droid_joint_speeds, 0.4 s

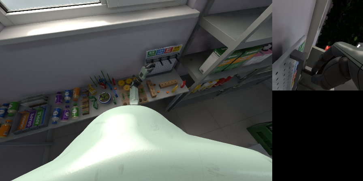R joints 6 23 48 -138 -82 126, 690 -252 1063, 41 -91 6, -5 5 100, 2, tips 20 46 149, 30 67 150, 9 67 150, -14 52 67. Torso joints 716. Base. Camera 96 -9 1679, 50 -7 -87, -14 -99 0

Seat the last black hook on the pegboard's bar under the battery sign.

[0.00, 0.00, 0.00, 0.00, 0.00, 0.00, 0.79, -0.001, -0.032, 0.000, 0.003, 0.026, 0.000, -0.002, 0.029, 0.001, 0.000, -0.008, 0.020, 0.000, 0.000, 0.000, 0.000]
